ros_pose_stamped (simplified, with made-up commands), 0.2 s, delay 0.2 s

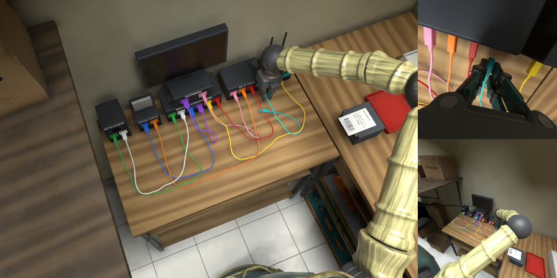R 795 -312 62, 0 0 -100, 1 -100 0, 11. Camera 206 136 1320, 36 -13 -92, -36 -93 -1
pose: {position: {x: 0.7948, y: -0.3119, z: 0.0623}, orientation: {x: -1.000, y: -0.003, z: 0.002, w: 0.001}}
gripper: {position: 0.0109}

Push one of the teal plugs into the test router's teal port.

pose: {position: {x: 0.7747, y: -0.3581, z: 0.0851}, orientation: {x: -1.000, y: -0.003, z: 0.002, w: 0.001}}
gripper: {position: 0.0004}
